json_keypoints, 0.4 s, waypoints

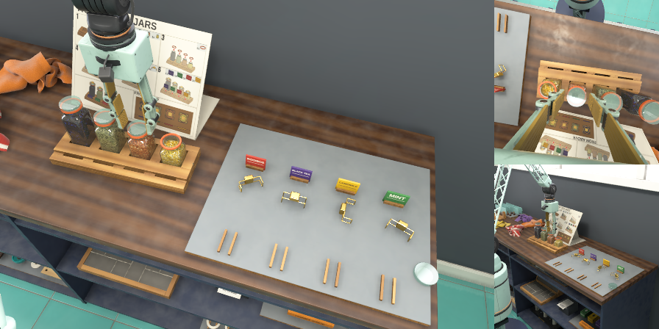R 625 84 966, 0 0 -100, -5 100 0, 64. Base. Camera 50 -351 1656, 60 15 -78, 29 -96 4
{"arm": {"points": [625.1, 83.9, 1085.7, 627.1, 41.9, 965.7, 622.8, 126.1, 965.8]}, "base": [0.0, 0.0, 0.000]}

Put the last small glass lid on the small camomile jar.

{"arm": {"points": [617.7, 41.3, 1113.4, 620.0, -6.7, 993.4, 615.1, 89.4, 993.5]}}
